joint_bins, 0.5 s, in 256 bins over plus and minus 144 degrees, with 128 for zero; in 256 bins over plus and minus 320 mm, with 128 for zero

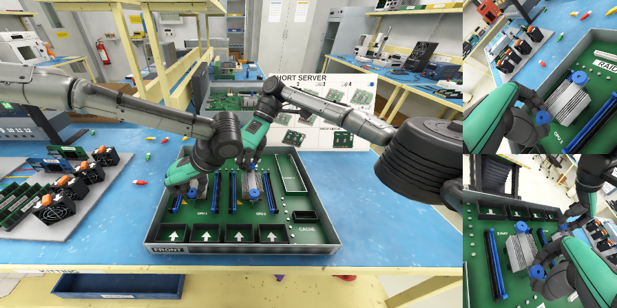R joints 97 15 -88 48 124 -98 -100, 555 -59 83, 0 -1 -100, -70 72 -1, 19, tips 14 29 124, 24 63 125, 6 63 124, -10 40 62, -21 39 56. L joints 126 20 -119 108 94 -98 153, 450 102 82, -1 -2 -100, -28 -96 2, 18, tips 15 -30 124, 24 -64 126, 6 -62 125, -9 -40 60, -21 -40 55. Torso joints 220. Base. Camera 160 0 432, 79 0 -62, 0 -100 0

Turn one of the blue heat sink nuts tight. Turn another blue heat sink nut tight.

133 147 121 160 115 164 185 10 128 129 127 128 127 127 128 128 128 128 128 126 128 128 127 134 144 123 146 104 151 89 9 128 128 128 128 128 128 128 128 128 128 128 127 128 127 127 128 128 128 128
